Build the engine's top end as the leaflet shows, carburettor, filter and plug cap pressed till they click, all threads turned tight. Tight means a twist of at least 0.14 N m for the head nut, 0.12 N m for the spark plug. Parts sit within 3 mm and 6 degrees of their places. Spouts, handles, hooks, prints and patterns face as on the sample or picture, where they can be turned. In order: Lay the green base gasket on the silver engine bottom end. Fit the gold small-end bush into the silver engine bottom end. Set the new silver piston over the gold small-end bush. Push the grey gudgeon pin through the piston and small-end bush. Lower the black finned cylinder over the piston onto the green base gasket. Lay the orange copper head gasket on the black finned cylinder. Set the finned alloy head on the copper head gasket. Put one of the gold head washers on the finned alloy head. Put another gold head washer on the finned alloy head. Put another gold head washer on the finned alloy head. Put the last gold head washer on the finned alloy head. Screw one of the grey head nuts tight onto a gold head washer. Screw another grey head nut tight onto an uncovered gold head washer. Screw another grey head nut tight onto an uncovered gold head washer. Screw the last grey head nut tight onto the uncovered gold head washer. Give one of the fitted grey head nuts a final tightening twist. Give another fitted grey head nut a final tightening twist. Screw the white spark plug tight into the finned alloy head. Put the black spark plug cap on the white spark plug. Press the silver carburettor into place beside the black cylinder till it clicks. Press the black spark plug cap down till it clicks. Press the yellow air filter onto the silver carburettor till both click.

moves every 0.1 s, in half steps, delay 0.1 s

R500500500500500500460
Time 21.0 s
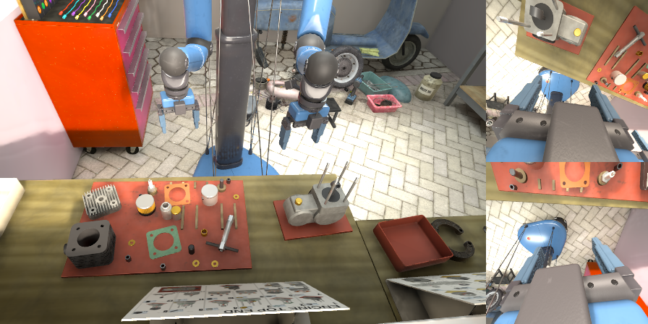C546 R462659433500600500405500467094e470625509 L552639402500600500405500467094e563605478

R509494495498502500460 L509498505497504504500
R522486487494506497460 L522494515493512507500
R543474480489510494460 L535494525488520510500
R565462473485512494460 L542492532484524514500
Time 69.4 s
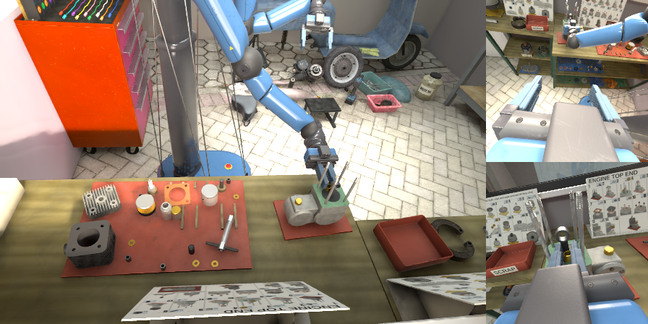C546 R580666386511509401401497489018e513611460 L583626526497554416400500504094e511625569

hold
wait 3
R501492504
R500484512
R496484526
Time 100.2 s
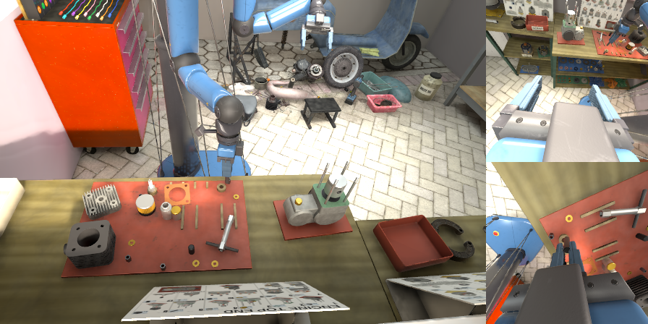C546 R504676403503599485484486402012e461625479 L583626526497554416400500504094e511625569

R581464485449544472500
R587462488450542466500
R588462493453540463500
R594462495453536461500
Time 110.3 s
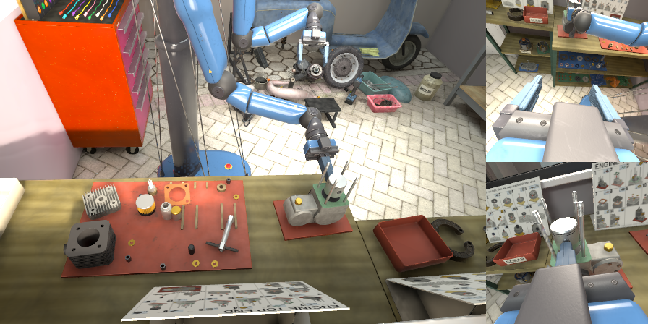C546 R580664390517524404402500482000e494635465 L583641526497554416400500504094e511640569

R501500496
hold
hold
R498500514
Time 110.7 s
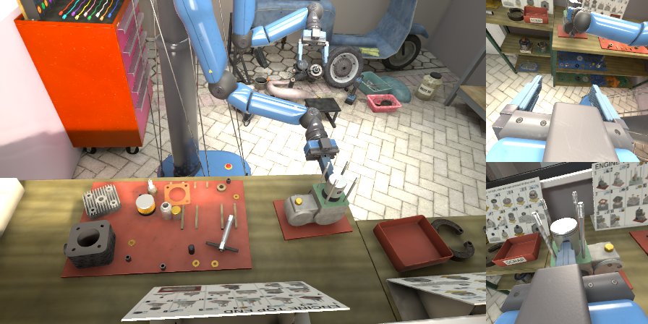C546 R580664389517524404402500483000e494635465 L583641526497554416400500504094e511640569

R493500531
R489500545
R483498546 L498498502
R460500523507502495500
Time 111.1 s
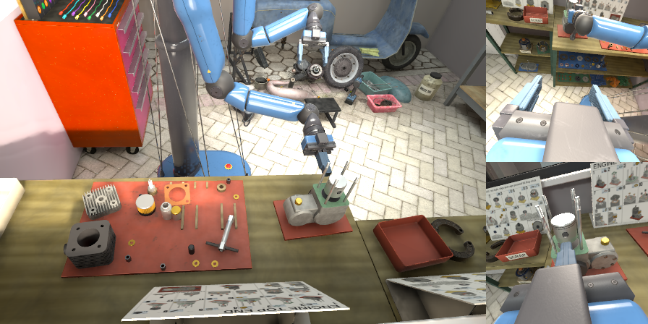C546 R578664397517524404402500482000e491636467 L583641526497554416400500504094e511640569

R434504492516504488516
R417504474520506485500
R406506466521508483500
R400506465523508481500
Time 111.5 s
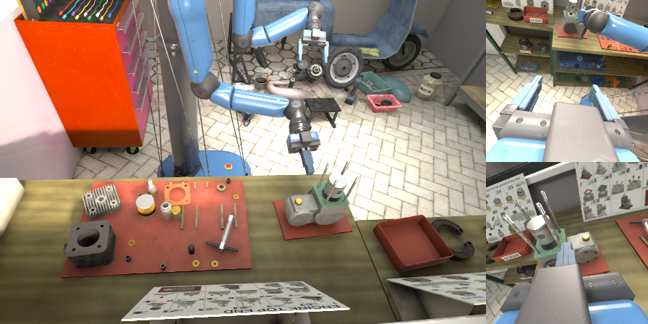C546 R563664395517534407402511487000e479639469 L583641526497554416400500504094e511640569

R400504467525510481500
R401504469525512481500
R403506472525514481500
R403506474525516481500
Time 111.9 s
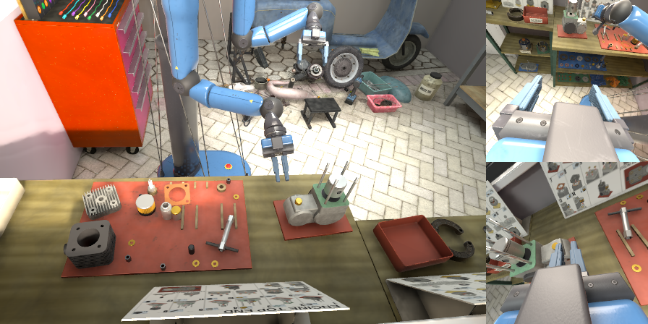C546 R541666387516549414404527498016e462640473 L583641526497554416400500504094e511640569

R405506474525516483500
R407506474527516484500
R411506475527516484500
R415506475527518484500
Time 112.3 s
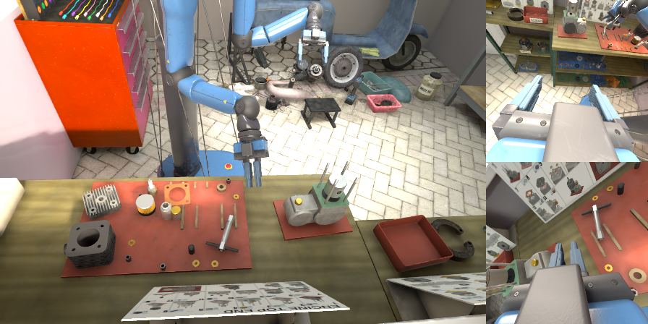C546 R520667381514564424409539516016e455639481 L583641526497554416400500504094e511640569

R417506476526520486500
R419504474526522488500
R419504472526522488500
R417506472526522488500
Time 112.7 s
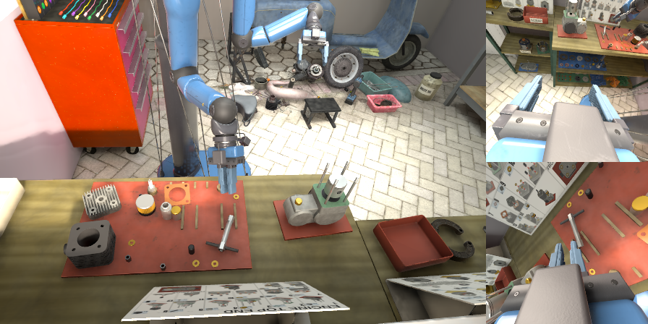C546 R501668376511577437418543538016e459639483 L583641526497554416400500504094e511640569

R417506470524522489500
R418504468525524492500 L500500500
R416504468525524492500
R412504465525526492500
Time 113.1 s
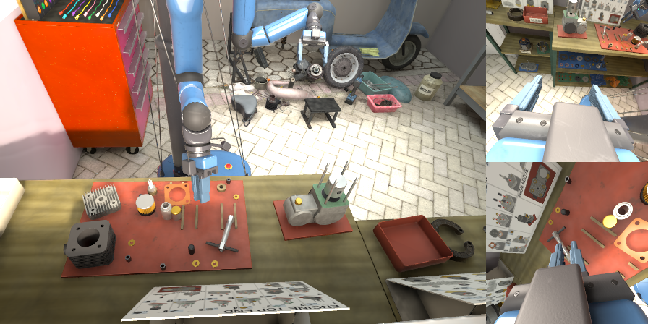C546 R483669369509587451430540559016e465640475 L583641526497554416400500504094e511640569

R410502463525526494500
R408502462525526496500
R406502462525526496500
R404502462523524497500
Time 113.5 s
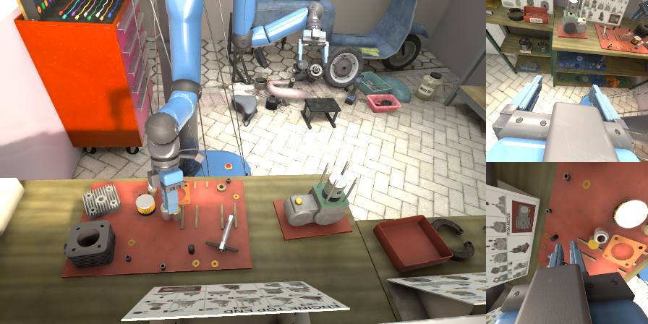C546 R463670360506595468446530579016e465639458 L583641526497554416400500504094e511640569

R402502464520524499500
R402502468520524499500
R402500468520522501500
R404500468518520501500
